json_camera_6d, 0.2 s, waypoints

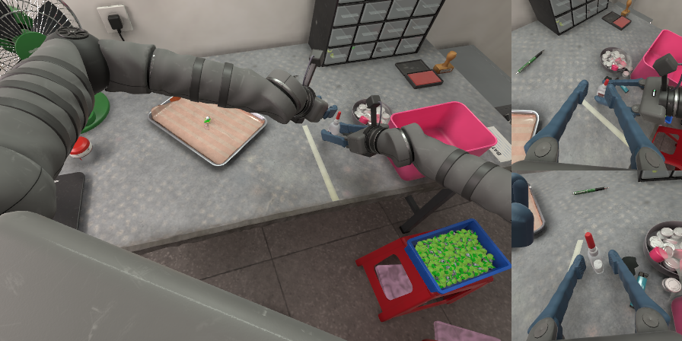R 233 -114 828, -37 -24 90, 89 -39 26, 46. L 175 -165 724, 53 -12 84, 72 58 -37, 34. Camera 664, 0 -55 -83
{"right": {"position": [0.233, -0.114, 0.828], "rotation": [-0.285, -0.889, -0.357, 0.886, -0.387, 0.257], "gripper": 0.046}, "left": {"position": [0.175, -0.165, 0.724], "rotation": [0.446, -0.802, -0.398, 0.725, 0.584, -0.365], "gripper": 0.034}}

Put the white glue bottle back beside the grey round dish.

{"right": {"position": [0.232, -0.117, 0.824], "rotation": [-0.264, -0.906, -0.330, 0.905, -0.351, 0.240], "gripper": 0.047}, "left": {"position": [0.117, -0.176, 0.704], "rotation": [0.448, -0.802, -0.395, 0.724, 0.585, -0.367], "gripper": 0.034}}
